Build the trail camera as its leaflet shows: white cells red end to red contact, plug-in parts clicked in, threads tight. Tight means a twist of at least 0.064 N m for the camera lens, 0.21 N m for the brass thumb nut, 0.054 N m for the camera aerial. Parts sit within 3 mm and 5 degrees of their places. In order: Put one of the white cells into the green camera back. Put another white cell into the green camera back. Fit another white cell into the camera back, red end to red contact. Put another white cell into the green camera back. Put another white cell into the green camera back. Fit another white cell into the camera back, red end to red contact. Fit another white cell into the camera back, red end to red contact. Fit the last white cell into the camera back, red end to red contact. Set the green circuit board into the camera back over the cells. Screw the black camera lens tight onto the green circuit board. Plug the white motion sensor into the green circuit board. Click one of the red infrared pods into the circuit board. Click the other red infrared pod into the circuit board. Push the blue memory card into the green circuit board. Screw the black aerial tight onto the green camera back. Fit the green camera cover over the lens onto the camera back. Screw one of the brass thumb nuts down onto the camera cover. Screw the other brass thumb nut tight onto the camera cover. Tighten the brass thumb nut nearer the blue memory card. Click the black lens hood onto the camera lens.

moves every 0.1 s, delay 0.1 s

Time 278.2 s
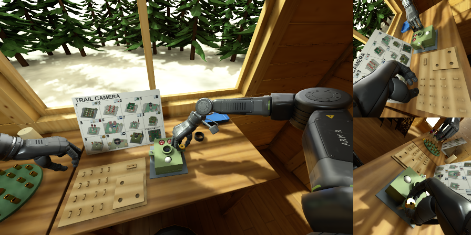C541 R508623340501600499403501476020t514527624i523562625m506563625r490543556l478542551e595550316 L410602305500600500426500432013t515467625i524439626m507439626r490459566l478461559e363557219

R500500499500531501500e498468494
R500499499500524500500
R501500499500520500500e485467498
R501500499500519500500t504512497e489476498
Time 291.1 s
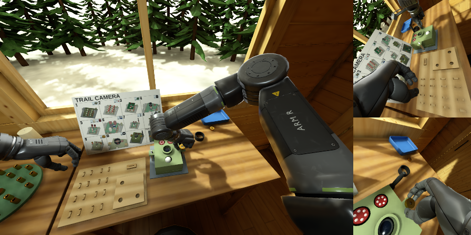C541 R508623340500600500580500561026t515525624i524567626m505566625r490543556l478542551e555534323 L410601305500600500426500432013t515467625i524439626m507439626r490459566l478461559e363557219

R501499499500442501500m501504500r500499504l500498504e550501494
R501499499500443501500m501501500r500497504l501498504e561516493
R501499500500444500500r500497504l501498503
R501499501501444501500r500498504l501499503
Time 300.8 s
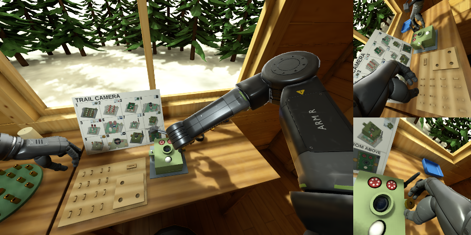C541 R508623340500600499522501598034t515523624i524572626m506572625r490541561l478540556e567533322 L410601305500600500426500432013t515467625i524439626m507439626r490459566l478461559e363557219

R501499500500443501500r500498503l500500502
R502499501500445501500r500500502e545501481
R502500500500448501500
R500499500500457501500e512482488
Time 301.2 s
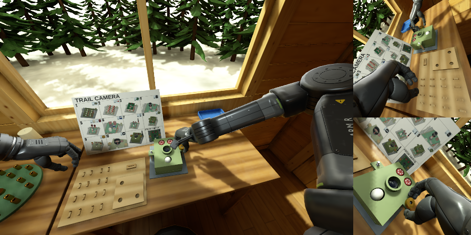C541 R508623340501600499452501587034t515522624i524572626m507572625r490540565l478540558e589537316 L410602305499600500426500432013t515467625i524439626m507439626r490459566l478461559e363557219

R500499501500472501500l501499501
R500499502500482501500
R501499501500486500500
R502499501500487500500e487483499
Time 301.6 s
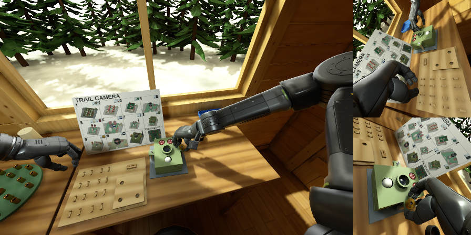C541 R508623340500600500415500553034t515522624i524572626m507572625r490540566l479539559e591530312 L410601305500600500426500432013t515467625i524439626m507439626r490459566l478461559e363557219

R501499500500486500500e492492500
R501499501500486500500e500503501
R501500500500485500500
R501500500500482500500
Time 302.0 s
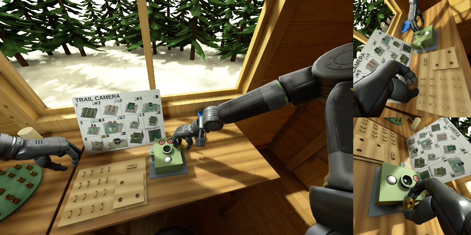C541 R508623340501600500407501537034t515522624i524572626m507572625r490540566l479539559e588526312 L410602305500600500426500432013t515467625i524439626m507439626r490459566l478461559e363557219

R502500499500476500500
R502499499500472501500
R501499500500471501500
R501499500500464500500
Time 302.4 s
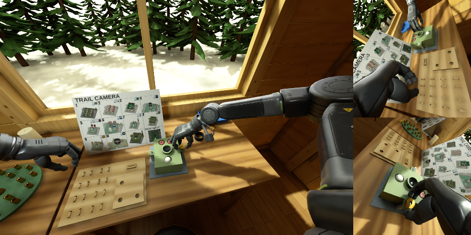C541 R508623340500600500400500501034t515522624i524572626m507572625r490540566l479539559e596542313 L410601305499600500426500432013t515467625i524439626m507439626r490459566l478461559e363557219

R500500500500454500500e481524514
R500500500500446500500
R500499499500443500500e458513520
R501499499500442500500
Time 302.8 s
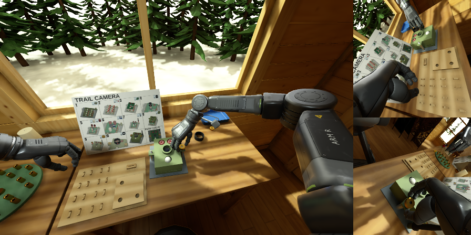C541 R508623340500600500422500437034t515522624i524572626m507572625r490540566l479539559e590553319 L410601305499600500426500432013t515467625i524439626m507439626r490459566l478461559e363557219

R501499499500442500500e450505516
R501500499500442500500e450500512
R501500499501442499500
R502499500501442499500e457495505
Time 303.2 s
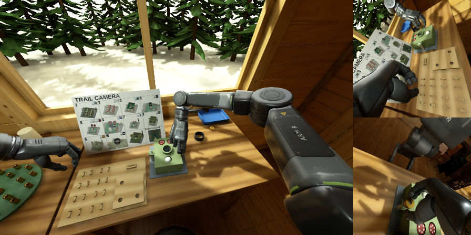C541 R508623340499600499485499401034t515522624i524572626m507572625r490540566l479539559e570556325 L410601305499600500426499432013t515467625i524439626m507439626r490459566l478461559e363557219

R502499500501442499500
R502499500501442500500e471490501
R502500500501442500500
R502499500501455499500
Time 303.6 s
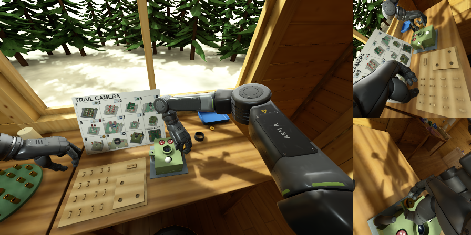C541 R508623340499600499572500430034t515522624i524572626m507572625r490540566l479539559e556554327 L410601305500600500426500432013t515467625i524439626m507439626r490459566l478461559e363557219

R501499500501477499500
hold
hold
hold
R501499499t500505500i500493500m500495500
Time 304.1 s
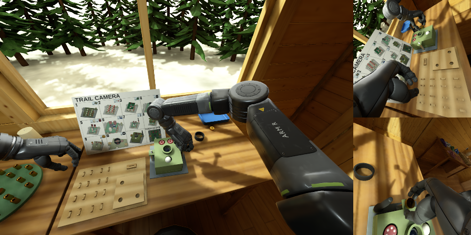C541 R508623340500600500590500456034t515522624i524572626m507572625r490540566l479539559e553552327 L410601305499600500426500432013t515467625i524439626m507439626r490459566l478461559e363557219

R501499499500501500500
Rt500505500i500492499m500495500
Rt500505500i500492499m500495500
Rt500504500i500498500m500495500
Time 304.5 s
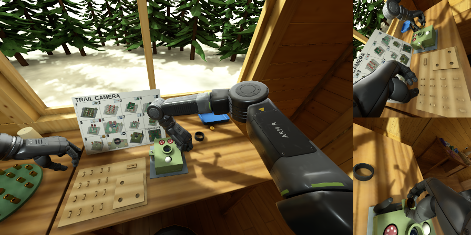C541 R508623340500600500589500455023t515527625i524564626m507566626r490540566l479539559e553552327 L410601305500600500426500432013t515467625i524439626m507439626r490459566l478461559e363557219

Rt500502499i499498499m500499499
Rt500507498i499496498m499497498r500500499l500500499
R501499499500502501500t501509497i499495498m499496498r500500497l501500497
R501499499500514501500e502500500
R501499499500529500500i499495499r500500497l501500497
R501499499500543500500r500500497e511506500
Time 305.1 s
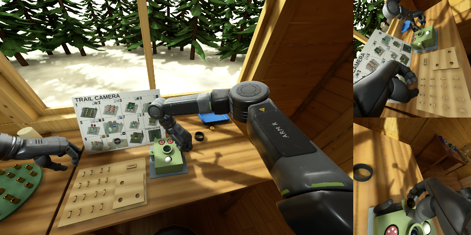C541 R508623340500600500585500448020t515529624i524563625m506565625r490540564l479539557e553552327 L410601305500600500426500432013t515467625i524439626m507439626r490459566l478461559e363557219

R501499499500552500500i499494499l500500498
R501499499500557500500r500500497l500500498e528507499
R501499499500557500500
R501499499501558500500t500508498r500501497l500501498e543502494
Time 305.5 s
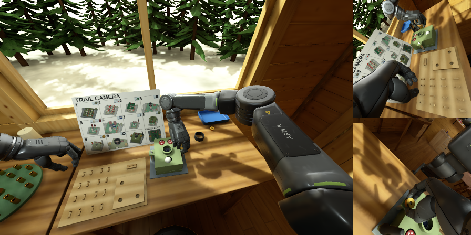C541 R508623340500600500530500405020t515529624i524563626m506565625r490540560l479539554e560555327 L410601305500600500426500432013t515467625i524439626m507439626r490459566l478461559e363557219

R501499499501557500500
R501499500500557501500e549496487
R501499500500557501500r500501498l500501499
R501499500501557500500e546489481
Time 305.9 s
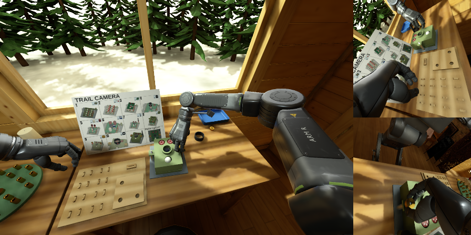C541 R508623340501600500448500414020t515529624i524563626m506565625r490541558l478540552e579555323 L410601305500600500426500432013t515467625i524439626m507439626r490459566l478461559e363557219

R501499500501557500500t501510498m500495498r500501499l500501499
R500499500500549501500t502511498i498493498r500502499e529481483
R500499500500541501500t502512497m500494498
R500499501501537500500t502509498i499495498m500496499
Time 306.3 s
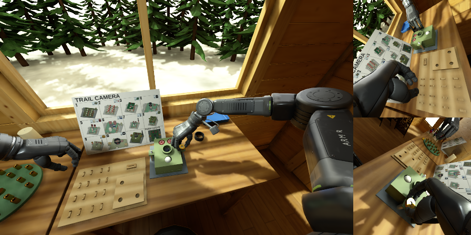C541 R508623340501600500403501477020t514529624i524562626m506565625r490542556l478541551e595550315 L410601305500600500426500432013t515467625i524439626m507439626r490459566l478461559e363557219

R500499501501530500500t502508498e499469494
R500499501500523501500t501508498e490467497
R501499501500520500500e485466498
R501499500500519500500e485474499
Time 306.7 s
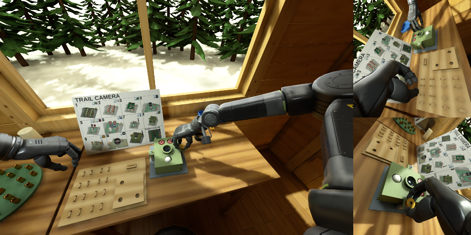C541 R508623340500600500402500521020t515529624i524563625m506565625r490543556l478542551e595537313 L410601305499600500426500432013t515467625i524439626m507439626r490459566l478461559e363557219

R501499499500519500500e496491499
R501500499499519500500e509513500
R501500499499527500500e519537501
R501500500500537500500t503510497i498494498m500495498e517552504
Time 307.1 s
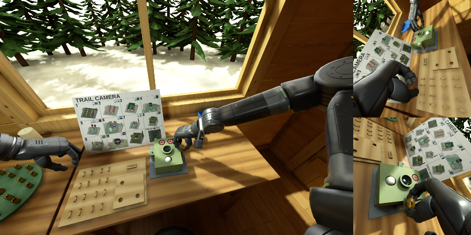C541 R508624340501600499412501547020t514529624i524562625m506565625r490543556l478542551e594533312 L410602305500600500426500432013t515467625i524439626m507439626r490459566l478461559e363557219

R502499501501545500500t503512497m500494498e504546507
R502499501501551500500t503512497i499493498
R501499501501556500500i499492498
R501499500500558500500e452508523
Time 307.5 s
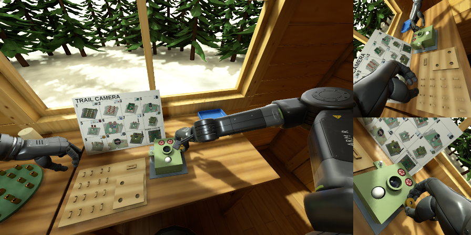C541 R508624340500600499455501590019t515529624i524563625m506565625r490543556l478542551e595551316 L410602305499600500426500432013t515467625i524439626m507439626r490459566l478461559e363557219

R501499500500558500500e445502521
R501499500500558499500e444502517
R501499500500558499500e450502513
R502500499499558499500e450487508
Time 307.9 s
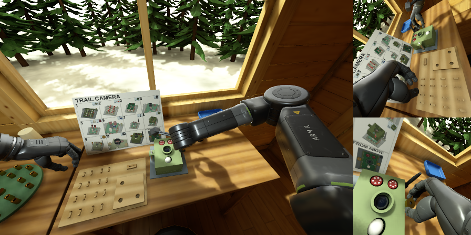C541 R508624340499600500537500593019t515529624i524562625m506564625r490543556l478542551e575553324 L410602305499600500426500432013t515467625i524439626m507439626r490459566l478461559e363557219

R502499499499555499500e455477503
R501499499500543499500e465477499
R501499499500531500500e480489499
R502499499500525501500t502510497i498494498m500495498e486493499
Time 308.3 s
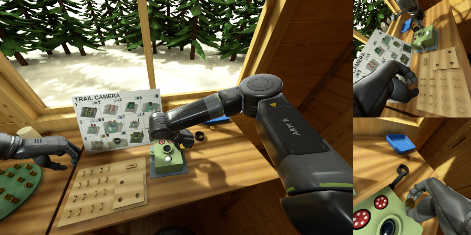C541 R509623340500600500591500542019t515529624i524562625m506565625r490543556l478542551e557546326 L410601305500600500426500432013t515467625i524439626m507439626r490459566l478461559e364557219

R501500498499523500500t502508498i498495498m501496498e482485497 Le500502499
R501499499500519500500t501510497i498494498e476469492
R501499499500511500500t501509498i499495499m500497499e482475493
hold
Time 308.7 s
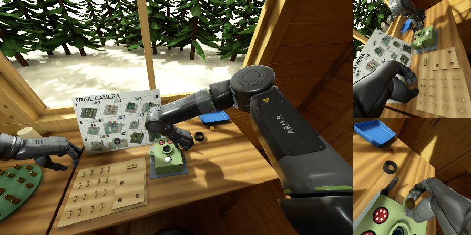C541 R508623340500600500600500510020t515529624i524563625m507565625r490543556l478542551e549539324 L410601305499600500426499432013t515467625i524439626m507439626r490459566l478461559e363557219

hold
Rt501509498i499493498m500495498
Rt501506499i499496499m500497499
Rt500501500i500499500m500499500
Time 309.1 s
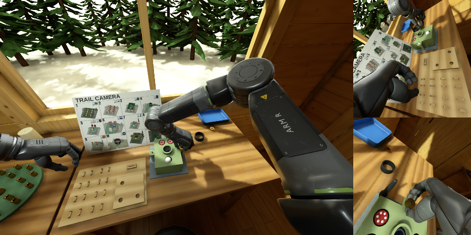C541 R508624340500600500600500506020t515529624i524563626m506565625r490543556l478542551e548537324 L410602305499600500426500432013t515467625i524439626m507439626r490459566l478461559e363557219

R501499499500495500500t500499500i500501500m500501500
R501499499500484500500i500502500m500502500
R501499499500472500500t500498500i500503500m500503500e511501501
R501499499500461501500t500498500i500503500m500503500
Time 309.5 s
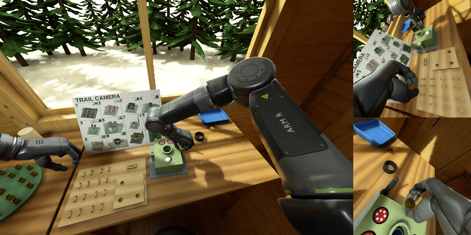C541 R508624340500600500599500517023t515527624i524564626m506566625r490543556l478542551e548536324 L410602305500600500426500432013t515467625i524439626m507439626r490459566l478461559e363557219

R502499499500454501500t500495500i500507500m500505500r500498502l500499502
R502498499501451500500r500499504l501497503
R501499499500451500500t500498500m500502500r500497504l501498505e533498498
R500499500500451500500i500501500r500499505
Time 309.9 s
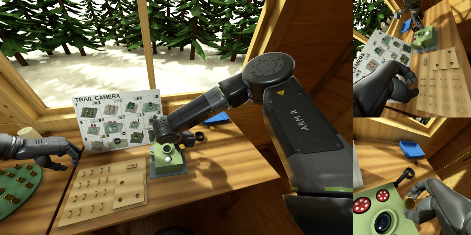C541 R509623340500600500569500572033t515523624i524571626m506571625r490542558l478540553e557533323 L410601305500600500426500432013t515467625i524439626m507439626r490459566l478461559e363557219

R501500500500451501500l500500502e544504494
R501499499500451501500r500500504l500500502e551509491
R501499499500451501500r500500502e556517488
R501499500500451501500r500500502l500500502e556522485
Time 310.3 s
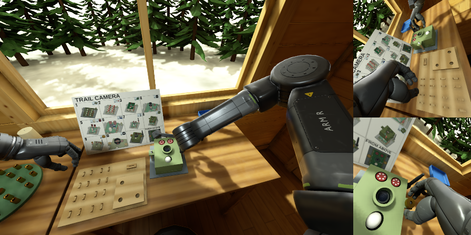C541 R508623340500600499504501600034t515522624i524572626m506572625r490541563l478539557e576535321 L410601305500600500426500432013t515467625i524439626m507439626r490459566l478461559e363557219

R502499501501458501500r500500502
R502499501501477501500l500500502
hold
R500499501500500500500
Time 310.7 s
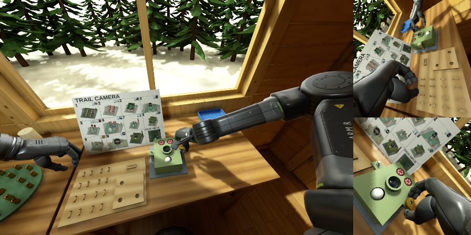C541 R508624340500600500449500586034t515523624i524572626m506572625r490540566l478539559e592541315 L410602305499600500426500432013t515467625i524439626m507439626r490459566l478461559e363557219

hold
Rt500505500i500494500m500495500
hold
R501500499500501500500t500505500i499493500m500495500
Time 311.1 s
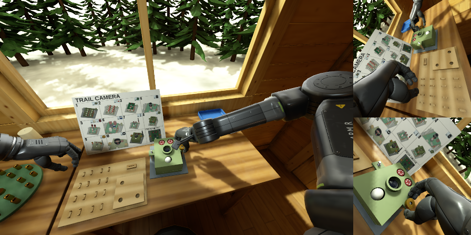C541 R508623340500600500449500586034t515523624i524572626m506571625r490540566l478539560e593541315 L410602305500600500426500432013t515467625i524439626m507439626r490459566l478461559e363557219

R501500499t500504500i499493500m500495500
Rt500499500i500493500m500495500
R501499500t500501500i500497499m500499500
Rt500506498i499496498m500498498r500500499l501500499
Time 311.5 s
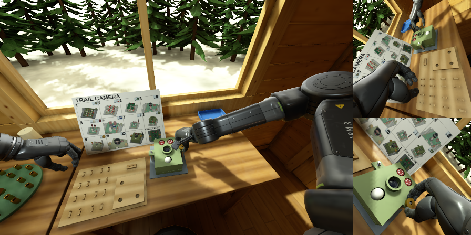C541 R508623340500600500450500587022t515527625i524564627m506565626r490540566l478539560e592541315 L410602305500600500426500432013t515467625i524439626m507439626r490459566l478461559e363557219

Rt501512497i499494498m500497498r500500497l501500497
R501499499500505500500t501515496i499492498m500495498
R501499500500518500500t501513497r500500497l501500497
R501499500500533500500t501509498i499493498m500496499r499500497l501500497
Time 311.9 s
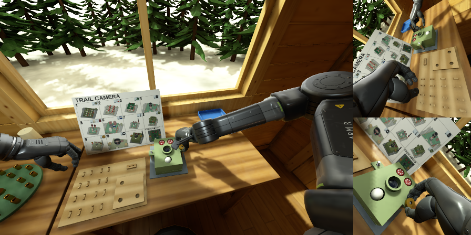C541 R508624340500600500452500588020t515529624i524564626m506564625r491540564l479539557e592541316 L410602305499600500426500432013t515467625i524439626m507439626r490459566l478461559e363557219

R501500500500546500500t502508498e461505517
R501500500500554500500t502509498r500500497l500500498
R501499500500558500500l500500498e449509516
R501499500500558499500t503512497i498493498r500501497l500501498
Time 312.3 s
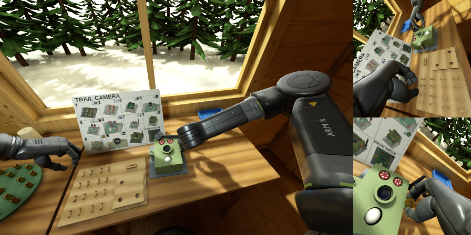C541 R508623340500600500512500599020t514528624i525563626m507564625r490540560l479539554e578543322 L410601305499600500426500432013t515467625i524439626m507439626r490459566l478461559e363557219

R501499500500558499500t503513497l500501498e457513509
R501500499500558500500t503514496m499495498r500501498e462505505
R501500499500557500500i499492497r500501498l500501499e463491501
R501499499500548500500e468483498
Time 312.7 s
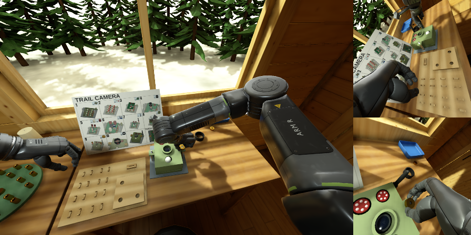C541 R508623340500600500583500556020t515528624i524563626m506564625r490541557l479540552e560547326 L410601305499600500426500432013t515467625i524439626m507439626r490459566l478461559e363557219

R501499500500527500500t503513497r499501499l500501499
Rt503511498i498492498m500496499r499502499
Rt503508498i498493498m500497499
R501499499500500500500t503509498
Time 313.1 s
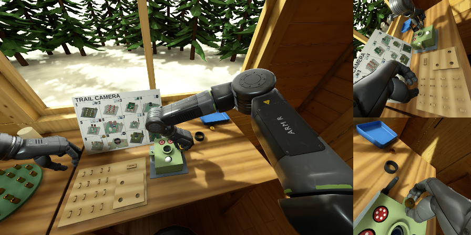C541 R508623340500600500599500515020t515529624i524564626m506564625r490542556l478541551e553543326 L410601305500600500426500432013t515467625i524439626m507439626r490459566l478461559e364557219

R501499499
hold
Rt501506499i499496499m500499500
R501499500500499500500t500501500i500499500
R501497500t500499500i500501500m500501500
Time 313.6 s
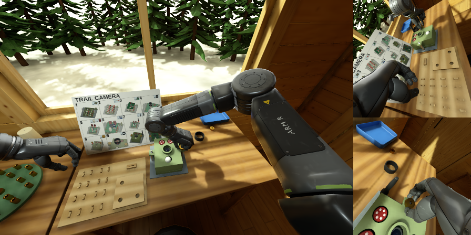C541 R508623340500600500599500515020t515528624i524564626m506564625r490543556l478541551e552543325 L410601305500600500426500432013t515467625i524439626m507439626r490459566l478461559e363557219

R501491499t500499500i500501500m500502500
R504484502500497500500t500498500i500502500m500502500e503486497
R509479508500488500500t500497500i500502500m500503500e512482496
R517480514500478500500t500493500i500508500m500507500r500499502l500499502e524481495
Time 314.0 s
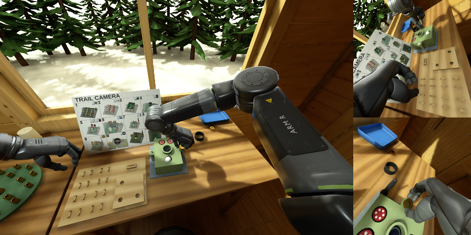C541 R509620340500600500598500517024t515526625i524566626m506566625r490543556l478541551e553540325 L410601305500600500426500432013t515467625i524439626m507439626r490459566l478461559e363557219

R525487523500469501500t500495500r500498506l501498505
R530497528500464501500r500499504l500499504
R531504529500462500500r501497504l501498503
R530506528500460500500r500498504l501499504e549497487
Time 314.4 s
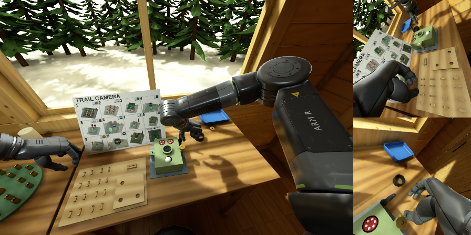C541 R518615350499600500583501556037t515521625i524573626m506572625r490542560l478540555e568535323 L410602305500600500426500432013t515467625i524439626m507439626r490459566l478461559e363557219

R528507527501460500500l501500504e552503484
R527507526501459500500r500500502e555517482
R527508526500459500500r500500502e559527478
R528509526500460501500e553526475
